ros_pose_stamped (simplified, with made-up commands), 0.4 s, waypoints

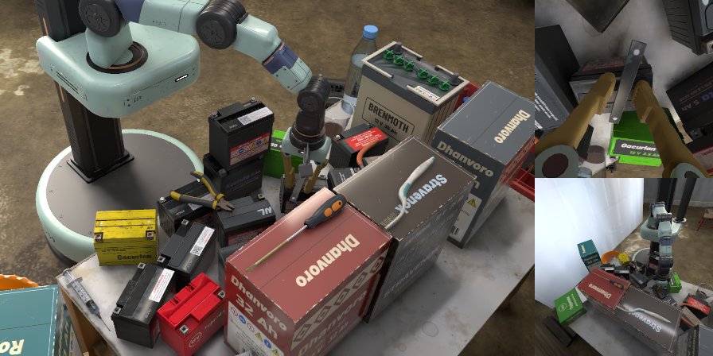R 419 171 85, 0 0 -100, -90 -44 0, 22. Camera 898 -480 915, -46 52 -72, 70 71 7
pose: {position: {x: 0.4192, y: 0.1711, z: 0.0848}, orientation: {x: 0.849, y: -0.529, z: 0.002, w: 0.001}}
gripper: {position: 0.0219}

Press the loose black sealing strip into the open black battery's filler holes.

pose: {position: {x: 0.4194, y: 0.1711, z: 0.0829}, orientation: {x: 0.849, y: -0.529, z: 0.002, w: 0.000}}
gripper: {position: 0.0119}
